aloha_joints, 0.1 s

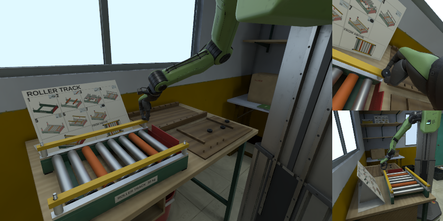R joints -30 45 103 -67 96, 279 -483 125, 0 -1 -100, 33 -94 1, 11, tips 8 27 124, 16 62 125, 7 44 63, -10 42 56. Torso joints 921. Base. Camera 336 304 445, -19 -92 -34, -98 19 4
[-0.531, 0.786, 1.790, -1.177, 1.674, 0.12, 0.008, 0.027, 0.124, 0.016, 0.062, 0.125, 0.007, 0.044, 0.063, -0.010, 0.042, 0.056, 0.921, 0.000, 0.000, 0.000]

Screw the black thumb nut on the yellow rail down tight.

[-0.465, 0.743, 1.777, -1.309, 1.738, 0.00, 0.023, 0.057, 0.113, 0.020, 0.037, 0.115, 0.007, 0.044, 0.063, -0.010, 0.042, 0.056, 0.921, 0.000, 0.000, 0.000]
